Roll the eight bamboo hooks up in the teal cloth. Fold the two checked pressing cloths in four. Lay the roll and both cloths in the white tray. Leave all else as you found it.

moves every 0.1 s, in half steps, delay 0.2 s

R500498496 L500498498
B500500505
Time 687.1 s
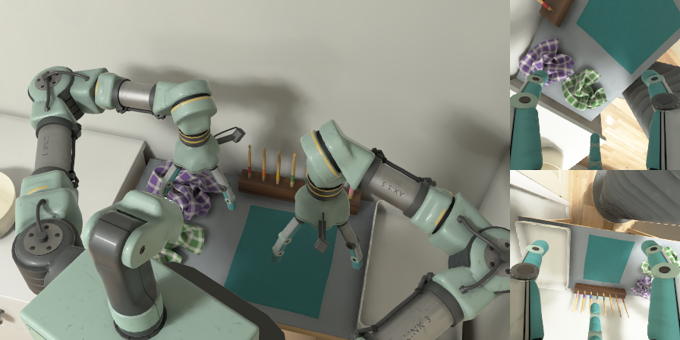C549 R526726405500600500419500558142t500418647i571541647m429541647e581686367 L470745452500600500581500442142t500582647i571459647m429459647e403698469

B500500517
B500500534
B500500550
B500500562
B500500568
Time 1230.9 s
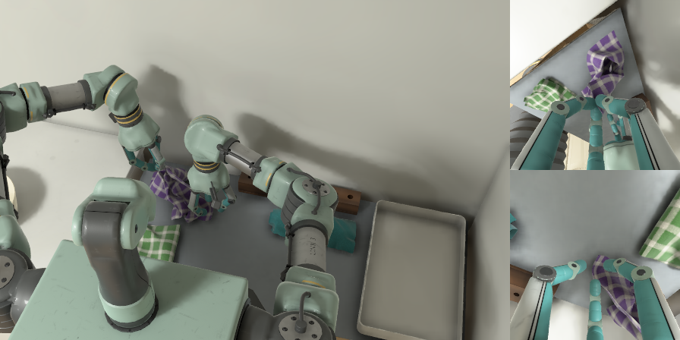C549 R472788472500600500404500529030t500477646i519511646m481511646e523726422 L440769487524597494527499596000t500509644i502495642m493499643e372695447

R498518498
R500516498
R500516498i501500500
R500514498
R500512496
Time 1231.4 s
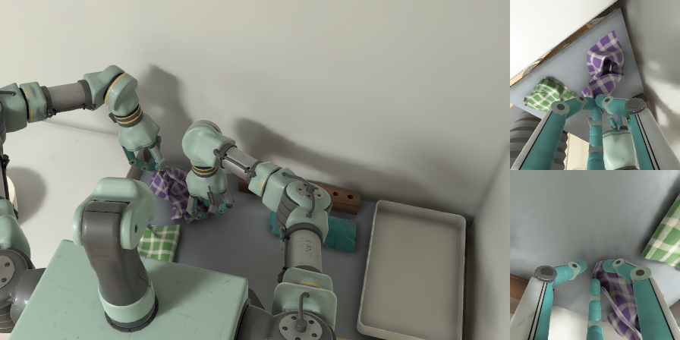C549 R472792472501600500405501530029t500477646i519511647m481511646e521728421 L440769487524597494527499596000t500509644i502495642m493499643e372695447

hold
hold
hold
hold
hold
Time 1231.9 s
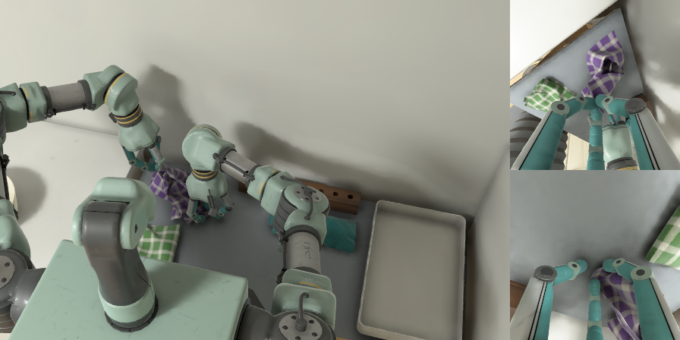C549 R471795472500600500405500530029t500477646i520511647m480511646e520730421 L440769487524597494527499596000t500509644i502495642m493499643e372695447

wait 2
R502498498
R502500498
R502502498
R500504496t500502500i498499500m501500500
R500504496t500503499i495497498m505498498
R500504496t500501500i498499500m501500500
R500504498t500503499i496498498m504498499
R500502498t500511496i486492493m513493494
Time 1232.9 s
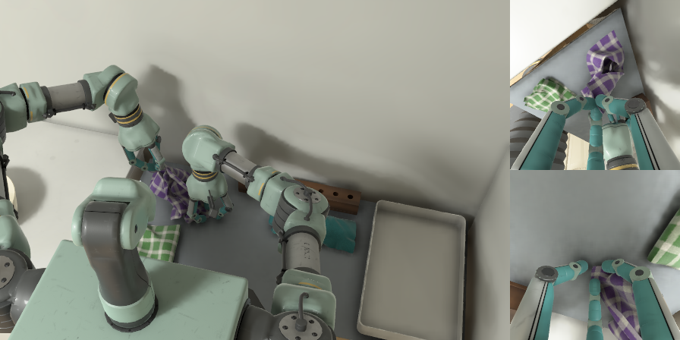C549 R471796472500600500405500530024t500480646i517510646m483509645e520730421 L440768486524597494527499596000t500509644i502495642m493499643e372695447

Rt500519490i476486484m523487485
R498498496t500519490i476487484m523487484
R498496496t500491505i511507507m490506507
R500498496t500491506i510507507m491506507
R500500496t500494504i505504505m495504505
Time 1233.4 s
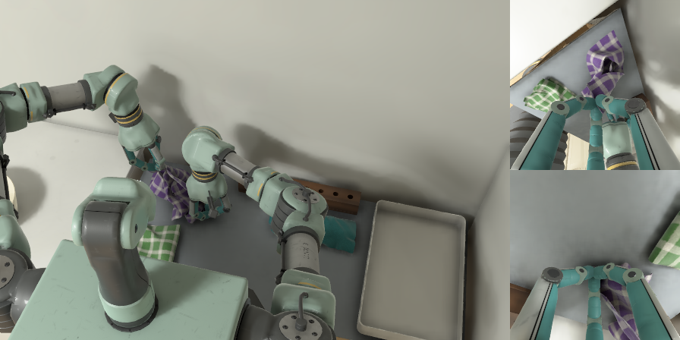C549 R471796472500600500405500530004t500489643i508504642m491504643e519730421 L440769487524597494527499596000t500509644i502495642m493499643e372695447

R502504496t500502500i495497498m505498498
Rt500504498i492496496m508496496
R500504498i493497497m506497497
Rt500502499i495498498m504498498
Rt500502500i494497498m505498498
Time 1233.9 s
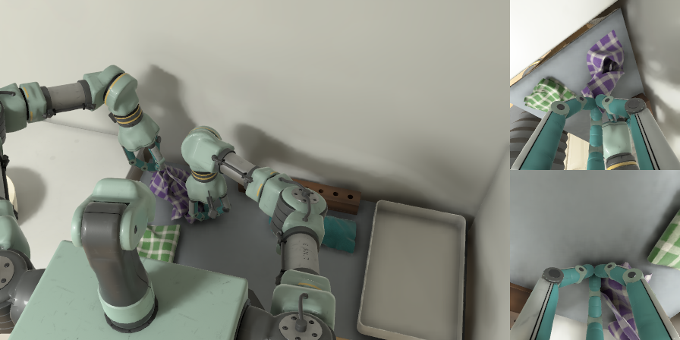C549 R471796472501600500405501530000t500491642i507503642m493503642e519730421 L440768487524597494527499596000t500509644i502495642m493499643e372695447

Rt500508496i487493492m513493492
R498500498t500514493i481490486m519490486
Rt500517490i478488482m523488482
R498500498
Rm522488483
